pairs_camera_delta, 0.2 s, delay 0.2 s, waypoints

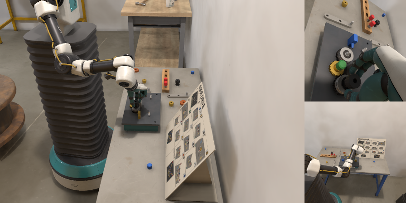R -81 4 1380, 1 83 55, 43 -50 75, 30, tips 15 24 124, 24 69 125, 6 69 125, -10 40 66, -22 39 59. Base. Camera 1696, 0 -82 -57

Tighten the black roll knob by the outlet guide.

position x=+0 y=-3 z=+1 rotation rx=+0.7 ry=-21.7 rz=-14.3 grip=-1 thumb thumb_x=-1 thumb_y=+0 thumb_z=+0 index index_x=+0 index_y=-1 index_z=+0 middle middle_x=+0 middle_y=+0 middle_z=+0 ring ring_x=+0 ring_y=+0 ring_z=-1 little little_x=+0 little_y=+0 little_z=+0 | base forward=+0 left=+0 turn_left=+0.0
